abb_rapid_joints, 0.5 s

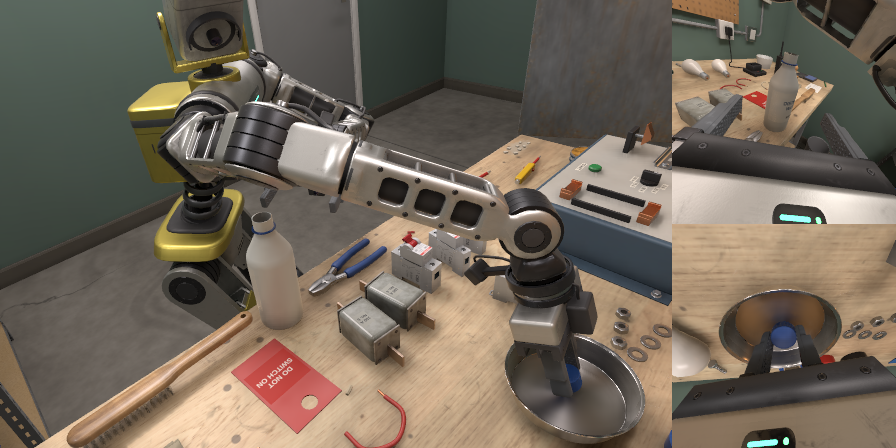R joints -57 130 26 58 -60 53 -153, 560 -548 40, 30 -19 -94, 54 84 0, 32. L joints 59 1 -79 110 -111 24 -6, 221 -267 134, -24 -97 -9, -97 24 -1, 110. Torso joints 366. Camera 336 -908 516, -8 83 -56, 100 3 -9
T_ROB_R: MoveAbsJ [-57.5,130.4,25.6,57.7,-60.1,53.3,-153.4], vmax, fine, tool0;
T_ROB_R: g_MoveTo 32.1;
T_ROB_L: MoveAbsJ [59.1,1.0,-79.3,109.9,-111.0,23.5,-6.1], vmax, fine, tool0;
T_ROB_L: g_MoveTo 110.0;
Set_torso [366.2];

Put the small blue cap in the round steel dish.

T_ROB_R: MoveAbsJ [-57.7,130.3,25.4,58.0,-60.2,52.9,-153.2], vmax, fine, tool0;
T_ROB_R: g_MoveTo 52.1;
